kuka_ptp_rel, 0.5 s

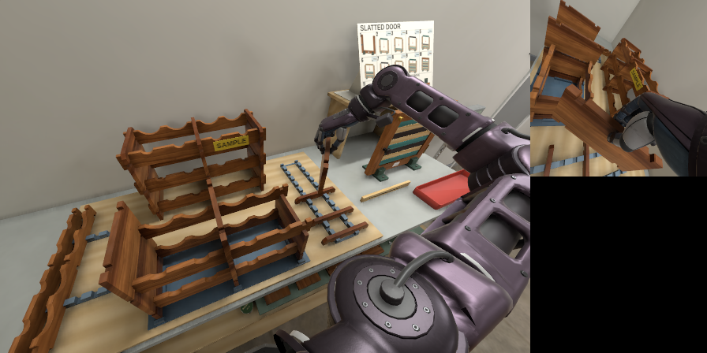R joints 75 106 -62 93 120 -76 -43, 331 -486 1115, 0 0 -100, 85 52 0, 7, tips 13 29 104, 20 48 106, 5 48 105, -9 35 47, -18 35 43. Torso joints 690. Base. Head -42 42. Camera 112 -60 1418, 55 -49 -67, -66 -75 0

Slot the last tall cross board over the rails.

PTP_REL {A1 -15.84, A2 -0.26, A3 15.50, A4 5.83, A5 9.82, A6 -4.14, A7 -10.51}
GRIP(0.0)
SET_torso({t1 -1.4})
